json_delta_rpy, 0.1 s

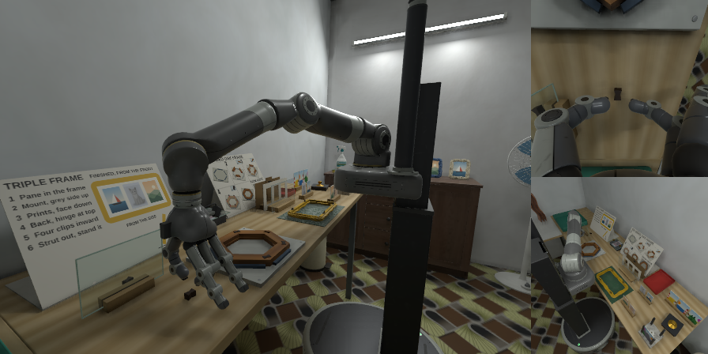R 336 703 42, -1 1 -100, -100 7 1, 28, tips 0 -27 158, 30 123 159, 0 25 160, -30 122 159. Base. Camera -61 1073 361, 48 -86 -16, -87 -49 0

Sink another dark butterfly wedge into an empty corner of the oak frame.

{"arm": {"position": {"x": -0.1, "y": 1.2, "z": -4.2}, "grip": 0.15, "thumb": {"thumb_x": 0.0, "thumb_y": 5.1, "thumb_z": -0.1}, "middle": {"middle_x": 0.0, "middle_y": -4.2, "middle_z": -0.8}}}
